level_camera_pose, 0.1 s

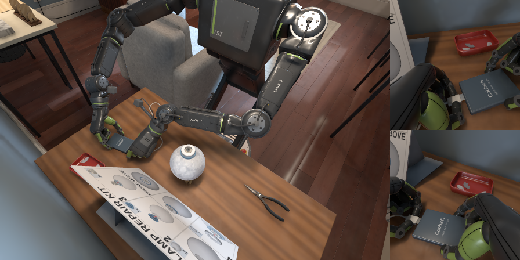R -285 685 448, 49 84 -23, -45 1 -89, 36, tips 15 13 124, 16 83 125, 7 44 64, -10 41 57, -21 40 52. L -210 699 411, -44 88 19, 39 0 92, 4, tips 17 -33 107, 18 -58 108, 6 -45 63, -10 -43 56, -22 -42 51. Base. Camera 699, 4 80 60, 100 -5 0
R429671362549584477455501411036t500500500i500500500m500500500r500500500l500500500 L448675353456588519539500592004t500500500i500500500m500500500r500500500l500500500 B500500500

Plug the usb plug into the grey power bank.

R429672362549584477456501410021t503539489i504460489l500501499 L446674354455587519540500592000t502483491i504518488
